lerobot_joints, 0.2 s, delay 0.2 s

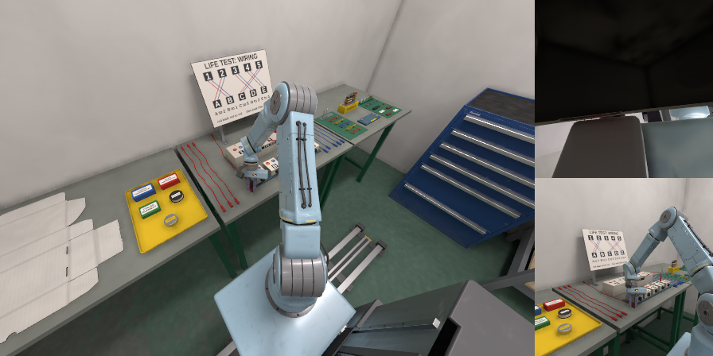R joints 37 46 25 107 -22 66 15, 461 -104 867, -35 35 -87, -72 -70 1, 17. Torso joints 511. Base. Camera 1 138 1497, 54 -40 -74, -60 -80 0
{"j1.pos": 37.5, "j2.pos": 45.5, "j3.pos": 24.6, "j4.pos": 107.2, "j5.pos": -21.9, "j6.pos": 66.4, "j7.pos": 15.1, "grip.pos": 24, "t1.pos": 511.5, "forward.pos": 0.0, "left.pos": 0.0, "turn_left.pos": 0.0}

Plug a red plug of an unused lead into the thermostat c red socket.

{"j1.pos": 37.6, "j2.pos": 46.3, "j3.pos": 24.8, "j4.pos": 106.4, "j5.pos": -22.1, "j6.pos": 67.0, "j7.pos": 14.2, "grip.pos": 0, "t1.pos": 511.0, "forward.pos": 0.0, "left.pos": -0.2, "turn_left.pos": 0.0}
